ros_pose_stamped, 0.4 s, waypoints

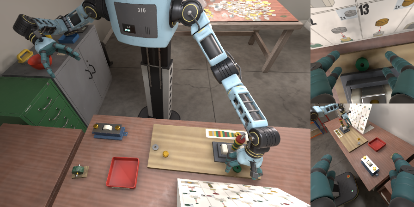R 388 -235 384, 24 80 -55, 92 -37 -12, 112, tips 19 -66 131, 19 66 131, -19 66 131, -19 -66 131. L 471 575 65, 16 1 -99, 5 -100 0, 86, tips 19 51 131, 19 -51 131, -19 -51 131, -19 51 131. Base. Camera 784 346 775, -59 -26 -76, -34 94 -6
right_pose: {position: {x: 0.3884, y: -0.2352, z: 0.3835}, orientation: {x: -0.746, y: -0.469, z: -0.358, w: 0.308}}
right_gripper: {position: 0.1117}
right_thumb: {thumb_x: 0.0186, thumb_y: -0.0658, thumb_z: 0.1312}
right_index: {index_x: 0.0186, index_y: 0.0657, index_z: 0.1312}
right_middle: {middle_x: -0.0186, middle_y: 0.0657, middle_z: 0.1312}
right_ring: {ring_x: -0.0186, ring_y: -0.0657, ring_z: 0.1312}
left_pose: {position: {x: 0.4708, y: 0.5746, z: 0.0651}, orientation: {x: -0.996, y: -0.025, z: -0.081, w: 0.002}}
left_gripper: {position: 0.0857}
left_thumb: {thumb_x: 0.0186, thumb_y: 0.0512, thumb_z: 0.1310}
left_index: {index_x: 0.0186, index_y: -0.0507, index_z: 0.1310}
left_middle: {middle_x: -0.0186, middle_y: -0.0510, middle_z: 0.1308}
left_ring: {ring_x: -0.0186, ring_y: 0.0510, ring_z: 0.1306}
base: {forward: 0.0000, left: 0.0000, turn_left: 0.000}

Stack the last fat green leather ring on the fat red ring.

right_pose: {position: {x: 0.3883, y: -0.2352, z: 0.3836}, orientation: {x: -0.746, y: -0.469, z: -0.358, w: 0.308}}
left_pose: {position: {x: 0.4693, y: 0.5729, z: 0.0398}, orientation: {x: -0.996, y: -0.025, z: -0.087, w: 0.003}}
left_gripper: {position: 0.0508}
left_thumb: {thumb_x: 0.0186, thumb_y: 0.0307, thumb_z: 0.1311}
left_index: {index_x: 0.0186, index_y: -0.0315, index_z: 0.1312}
left_middle: {middle_x: -0.0186, middle_y: -0.0311, middle_z: 0.1311}
left_ring: {ring_x: -0.0186, ring_y: 0.0311, ring_z: 0.1309}
base: {forward: -0.0001, left: 0.0001, turn_left: 0.000}
